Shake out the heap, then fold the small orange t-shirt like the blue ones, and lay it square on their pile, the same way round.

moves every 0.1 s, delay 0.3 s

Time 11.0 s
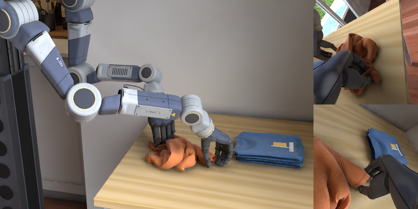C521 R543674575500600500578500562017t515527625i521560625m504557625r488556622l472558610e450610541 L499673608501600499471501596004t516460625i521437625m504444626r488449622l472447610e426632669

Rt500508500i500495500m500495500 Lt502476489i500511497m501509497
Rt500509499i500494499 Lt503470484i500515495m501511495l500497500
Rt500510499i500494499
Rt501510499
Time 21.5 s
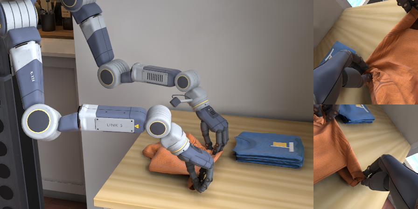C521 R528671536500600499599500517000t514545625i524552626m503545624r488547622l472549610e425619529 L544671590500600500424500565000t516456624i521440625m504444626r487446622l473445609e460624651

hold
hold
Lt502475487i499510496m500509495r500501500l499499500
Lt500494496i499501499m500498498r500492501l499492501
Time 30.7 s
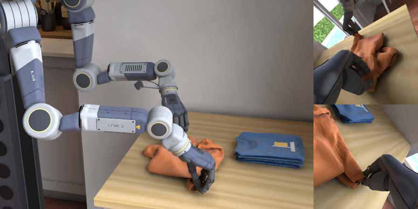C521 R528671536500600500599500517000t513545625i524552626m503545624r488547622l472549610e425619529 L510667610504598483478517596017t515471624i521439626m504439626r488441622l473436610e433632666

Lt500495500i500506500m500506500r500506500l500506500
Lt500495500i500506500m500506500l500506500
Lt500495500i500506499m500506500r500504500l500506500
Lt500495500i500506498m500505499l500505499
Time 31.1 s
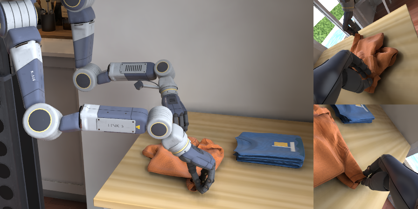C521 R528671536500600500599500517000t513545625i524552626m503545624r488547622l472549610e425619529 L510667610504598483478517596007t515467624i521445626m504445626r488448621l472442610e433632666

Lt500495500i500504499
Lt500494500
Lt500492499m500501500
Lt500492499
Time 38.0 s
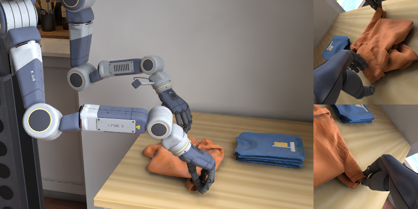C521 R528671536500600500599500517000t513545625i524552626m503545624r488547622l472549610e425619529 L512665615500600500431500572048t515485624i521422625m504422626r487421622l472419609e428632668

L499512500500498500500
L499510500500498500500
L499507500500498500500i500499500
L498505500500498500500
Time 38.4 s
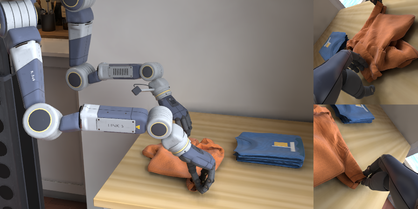C521 R528671536500600500599500517000t513545625i524552626m503545624r488547622l472549610e425619529 L512671615500600500428500570048t515485624i521422625m504422626r487421622l472419609e427632669

L498505501
Lt500495500i500503500m500503500r500505500l500503500
Li500504500m500504500l500504500
Lt500495500i500504500r500505500l500504500
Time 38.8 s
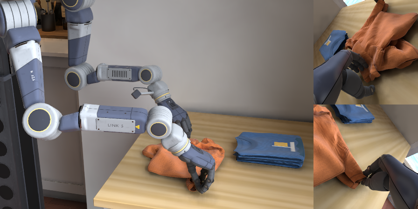C521 R528671536500600500599500517000t513545625i524552626m503545624r488547622l472549610e425619529 L512673614501600499426501567047t515485624i521423625m504423625r487421622l472419609e426632669

Lt500496500i500504501m500504501r500506500l500504500
Lt500496500i500504501m500504501r500506500l500504500
Lt500496500i500505500m500504501r500506500l500504500
Lt500496500i500507499m500505500r500506500l500505500
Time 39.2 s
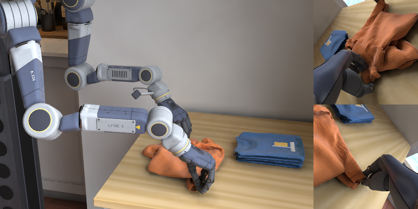C521 R528671536500600500599500517000t513545625i524552626m503545624r488547622l472549610e425619529 L512673614501600499426502567039t515480624i521426625m504425625r487426622l472423609e426632669

Lt500496500i500507500m500505500r500506500l500505500
Lt500496500i500505500m500504500r500506500l500505500
Lt500496500i500505500m500504501r500506500l500505500
Lt500495500i500506500m500504501r500506500l500506500
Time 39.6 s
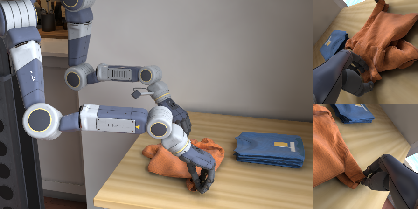C521 R528671536500600500599500517000t513545625i524552626m503545624r488547622l472549610e425619529 L512673614501600499426502567031t515476624i521431625m504429625r487433622l472428609e426632669

Lt500495500i500506500m500504501r500506500l500506500
Lt500495500i500506500m500504501r500506500l500506500
Lt500495500i500507500m500504501r500506500l500506500
Lt500495500i500507500m500504501r500506499l500506500
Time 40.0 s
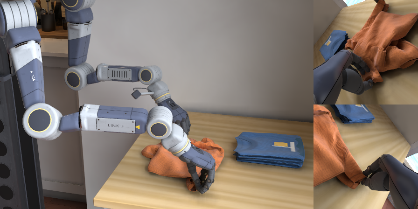C521 R528671536500600500599500517000t513545625i524552626m503545624r488547622l472549610e425619529 L512673614501600499426501567018t515470625i521438626m504436625r487442622l472436609e426632669

Lt500495500i500508499m500505500r500506499l500506500
Lt500494499i500509498m500505500l500506500
Lt500494499i500508498m500505500l500506500
Lt500493499l500505500
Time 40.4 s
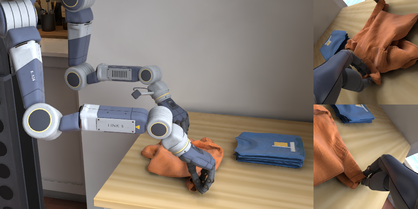C521 R528671536500600500599500517000t513545625i524552626m503545624r488547622l472549610e425619529 L512673614501600499426501567007t515465625i521444627m504441625r487450622l472443610e426632669

Lt500492498m500501500l501502500
Lt501480493i499511496m500504499l501502499
Lt503469487i498517493m500507497
Lt503467485i497519492m500508497
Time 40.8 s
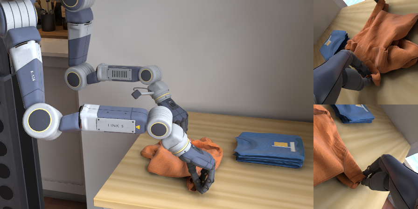C521 R528671536500600500599500517000t513545625i524552626m503545624r488547622l472549610e425619529 L512673614501600499426501567002t515464625i521448626m504445625r487453621l472450610e426632669

hold
Li498520491
Lt505468484m501507497
Lt505468485
hold
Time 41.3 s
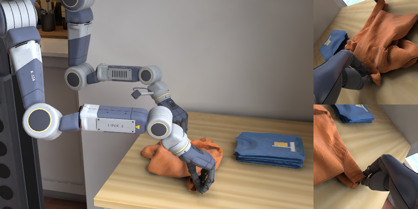C521 R528671536500600500599500517000t513545625i524552626m503545624r488547622l472549610e425619529 L512673614501600499426501567000t514462625i522449626m504447624r487453621l473452609e426632669

hold
R497495501 L500498503500503501500t505468485
R495490502 L501492504500505500500
R493487503 L503486504500506500500
R491484503 L504480505500506500500
R490482503 L504477506500506500500
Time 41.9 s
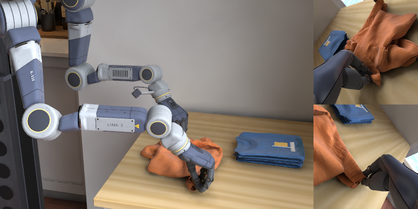C521 R528670536500600500599500517000t513545625i524552626m503545624r488547622l472549610e425619529 L512672615500600500428500569000t513460624i523450626m504447624r487453621l473452609e426632669

R490481503 L505476506500507500500
R490480503 L505477506500507500500
R489480503e495499496 L504477506500506500500
R488480503501500499500e493500497 L503478507499505500500
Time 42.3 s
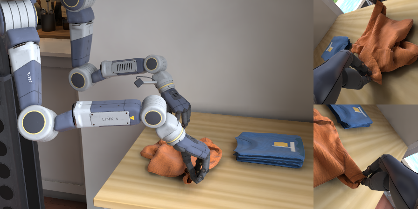C521 R525664537500600499599500517000t513545625i524552626m503545624r488547622l472549610e422620529 L514665617500600500434500575000t513460624i523450626m504447625r487453621l473452609e430632667

R488480504501500498500e492502500 L504478507498505499500
R487479504500500498500 L504477508498505499500
R486477504500500498500 L504476509498505499500
R485475504501500497500 L504475510497504499500
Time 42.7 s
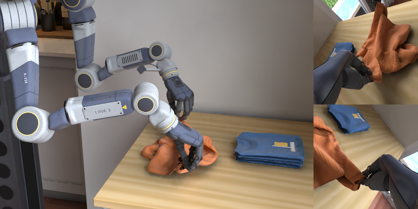C521 R519654538502600500599498517000t513545625i524552626m503545624r488547622l472549610e418621529 L516654619501600498442502581000t513459624i523450626m504447625r487453621l473452609e435632665

R485475504501500497500 L504475510497504499500
R484475503501500497500 L504475510498505498500
R484475503 L504475510498505498500
R484475504500500498500 L504476510497505499500
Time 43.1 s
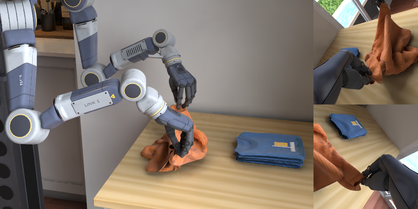C521 R514644539506600501598494517000t513545625i524552626m503545624r488547622l472549610e414623530 L518643623502600494448506585000t513459624i523450626m504447625r487453621l473452609e441632664

R485475504500500497500 L504477510497505499500
R485477503501500497500e495499497 L504478509498505499500
R486479503501500498500 L504479509498504499500
R487480503500500498500 L503481508497504499500e517494496
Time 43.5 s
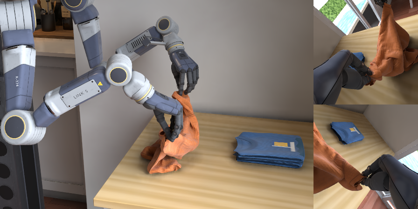C521 R507632541510599501598490517000t513545625i524552626m503545624r488547622l472549610e411624531 L521632627504599490455510589000t513459624i523450626m504447625r487453621l473452609e448630664

R488482503500499497500 L502483507497505499500
R490485502501500497500 L502485506498505499500
R492488502501500498500 L502488506498504499500
R495493501 L500493504499503499500
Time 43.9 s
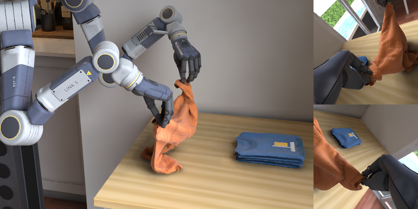C521 R501623542514599502598486517000t513545625i524552626m503545624r488547622l472549610e409624531 L522623631505599486462515591000t513459624i523450626m504447625r487453621l473452609e456628663

hold
hold
hold
hold
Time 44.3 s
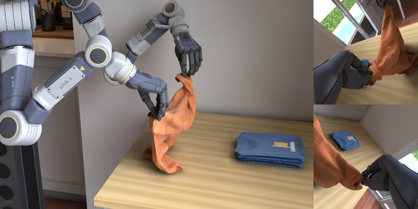C521 R499619542517599503597483517000t513545625i524552626m503545624r488547622l472549610e408624531 L523619632506599484467517593000t513459624i523450626m504447625r487453621l473452609e461626663

hold
L499500500
hold
L499500500
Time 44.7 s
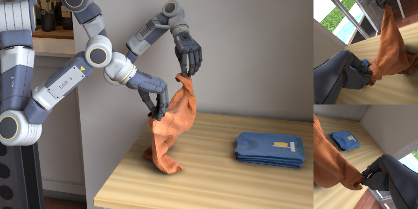C521 R499619542517599503597483517000t513545625i524552626m503545624r488547622l472549610e408624531 L523619632506599484467517593000t513459624i523450626m504447625r487453621l473452609e461626663

hold
R498499501500500499500
hold
hold
hold
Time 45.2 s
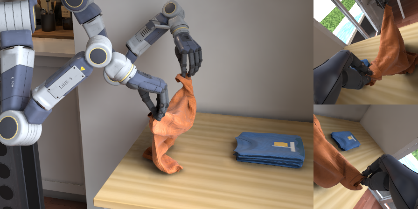C521 R499619542517599503597483517000t513545625i524552626m503545624r488547622l472549610e408624531 L523619632506599484467517593000t513459624i523450626m504447625r487453621l473452609e461626663

R500497500 L499497500
R500493500e501492498 L499493500e500493500
R499487501e499485500 L499487500e499486500
R498481501e500481501 L499481501e499481500
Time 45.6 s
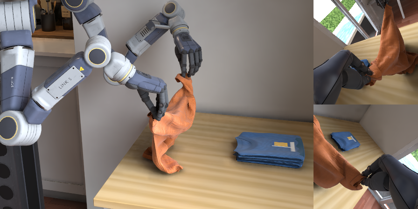C521 R499619542517598503597482517000t513545625i524552626m503545624r488547622l472549610e407624531 L523619632506599484467517593000t513459624i523450626m504447625r487453621l473452609e461626663

R498477501e502479498 L499477501e502479500
R499474501e504477495 L499474501e504478500
R499477500e503478496 L499477501e502479500
R499480500e501480499 L499480501e500480500
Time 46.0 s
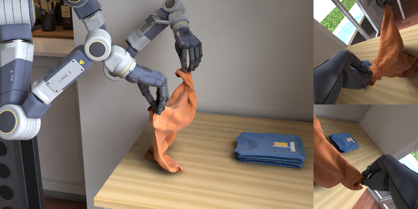C521 R499614542517598503597483517000t513545625i524552626m503545624r488547622l472549610e407619531 L523614632506599484467517593000t513459624i523450626m504447625r487453621l473452609e461620663

R499480501e501480500 L499480501e500480500
R499479501e501479499 L499479501e500480500
R499479501e501479499 L499479500e500480500
R499479500e501479499 L499479500e500480499
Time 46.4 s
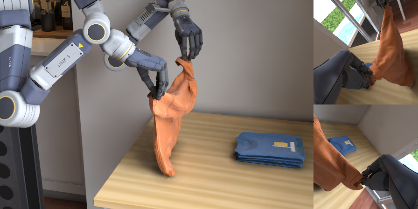C521 R499603542517598503597483517000t513545625i524552626m503545624r488547622l472549610e408609530 L523603632506599484467517593000t513459624i523450626m504447625r487453621l473452609e462611663

R499479500e501480500 L499479501e500480499
R499480500e501480500 L499480501e500480500
R499481501e500480500 L499481500e499481500
R498481501e500480500 L499481500e499480500
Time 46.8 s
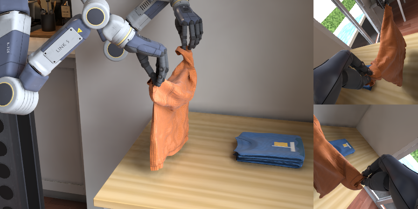C521 R499595542517598503597483517000t513545625i524552626m503545624r488547622l472549610e408600529 L523595632506599484467517593000t513459624i523450626m504447625r487453621l473452609e462602663

R498480501e501480500 L499480501e500480500
R499479501e502480499 L499479501e500480500
R499481501e501480500 L499481501e499481500
R499485500e498482504 L499485501e496482500
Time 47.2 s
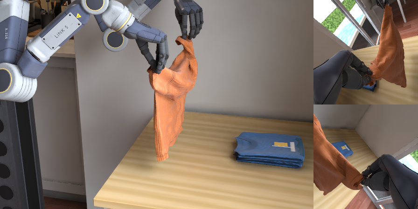C521 R499585542517598503597483517000t513545625i524552626m503545624r488547622l472549610e408591530 L523586632506599484467517593000t513459624i523450626m504447625r487453621l473452609e462593663

R499491500e498488505 L499491501e496487500
hold
hold
L499498500
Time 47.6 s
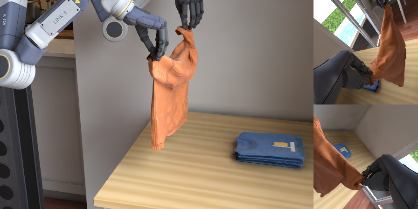C521 R499577542517598503597483517000t513545625i524552626m503545624r488547622l472549610e407583530 L523578632506599484467517593000t513459624i523450626m504447625r487453621l473452609e461584663

L499498500
hold
hold
B500496500
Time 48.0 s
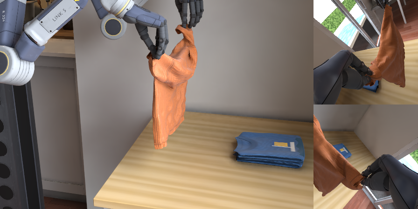C521 R499577542517598503597483517000t513545625i524552626m503545624r488547622l472549610e407582531 L523577632506599484467517593000t513459624i523450626m504447625r487453621l473452609e461583663

B500485499
B500470499
B500459499
B500455499
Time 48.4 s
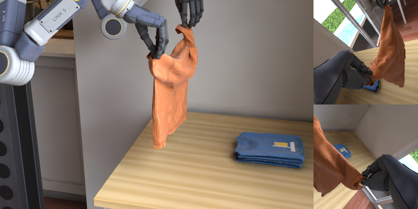C521 R499577542517598503597483517000t513545625i524552626m503545624r488547622l472549610e407582531 L523577632506599484467517593000t513459624i523450626m504447625r487453621l473452609e460583662

R497500494 B500459498
B500470498
B500485499
hold
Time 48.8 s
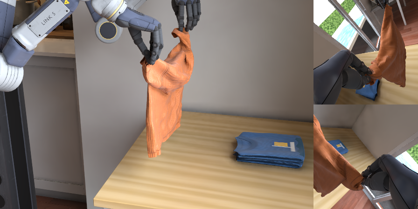C521 R494577526517598503597482517000t513545625i524552626m503545624r488547622l472549610e402582515 L519577615506599484467517593000t513459624i523450626m504447625r487453621l473452609e456583646

hold
L500500505499500500500
hold
hold
